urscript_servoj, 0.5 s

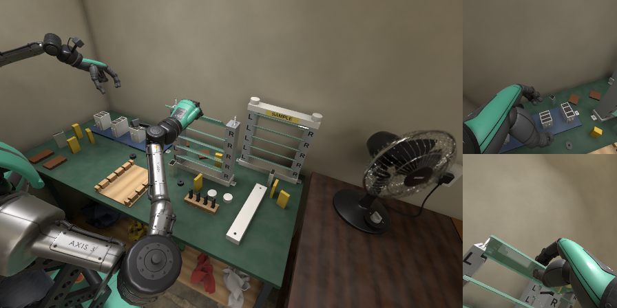R joints 55 57 -55 122 -10 -43 78, 601 -128 336, 79 21 -57, 56 12 82, 0, tips 15 40 125, 24 54 126, 6 55 125, -10 42 56, -22 42 51. L joints 48 79 -26 117 73 -67 63, 518 300 318, 15 -42 -89, -94 -34 0, 65, tips 15 -6 124, 24 -86 125, 6 -87 125, -10 -41 66, -22 -39 59. Torso joints 253. Base. Camera 121 -642 721, 65 45 -62, 63 -77 10
servoj([0.9648, 0.9891, -0.9523, 2.1279, -0.1824, -0.7518, 1.3647]) # right
rq_move(255) # right
set_thumb([0.015, 0.040, 0.125]) # right
set_index([0.024, 0.054, 0.126]) # right
set_middle([0.006, 0.055, 0.125]) # right
set_ring([-0.010, 0.042, 0.056]) # right
set_little([-0.022, 0.042, 0.051]) # right
servoj([0.8359, 1.3824, -0.4528, 2.0445, 1.2756, -1.1609, 1.0963]) # left
rq_move(81) # left
set_thumb([0.015, -0.006, 0.124]) # left
set_index([0.024, -0.086, 0.125]) # left
set_middle([0.006, -0.087, 0.125]) # left
set_ring([-0.010, -0.041, 0.066]) # left
set_little([-0.022, -0.039, 0.059]) # left
set_torso([0.253])
set_base([0.000, 0.000, 0.0000])

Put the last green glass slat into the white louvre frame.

servoj([0.9604, 0.9404, -0.9596, 2.0751, -0.2121, -0.7355, 1.3639]) # right
set_thumb([0.017, 0.058, 0.118]) # right
set_index([0.021, 0.045, 0.122]) # right
set_middle([0.006, 0.048, 0.122]) # right
set_ring([-0.010, 0.042, 0.057]) # right
servoj([0.8353, 1.3833, -0.4525, 2.0450, 1.2762, -1.1600, 1.0964]) # left
set_index([0.024, -0.087, 0.125]) # left
set_middle([0.006, -0.088, 0.125]) # left
set_little([-0.021, -0.039, 0.059]) # left
set_base([0.000, 0.000, -0.0002])
